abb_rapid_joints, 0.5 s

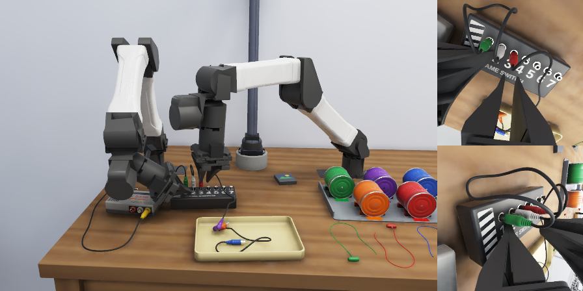R joints 4 23 113 62 39 -23, 290 -164 40, -25 76 -60, -18 57 80, 0. L joints 55 52 40 85 88 76, 292 -121 74, 0 -7 -100, -35 93 -6, 15. Camera 1142 -28 426, -95 -6 -30, -7 100 0
T_ROB_R: MoveAbsJ [3.7,23.4,112.9,62.0,39.2,-22.6], vmax, fine, tool0;
T_ROB_R: g_MoveTo 0.0;
T_ROB_L: MoveAbsJ [55.3,52.2,40.2,84.5,87.9,76.1], vmax, fine, tool0;
T_ROB_L: g_MoveTo 14.6;

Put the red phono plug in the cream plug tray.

T_ROB_L: MoveAbsJ [56.3,52.1,43.0,82.7,88.0,77.4], vmax, fine, tool0;
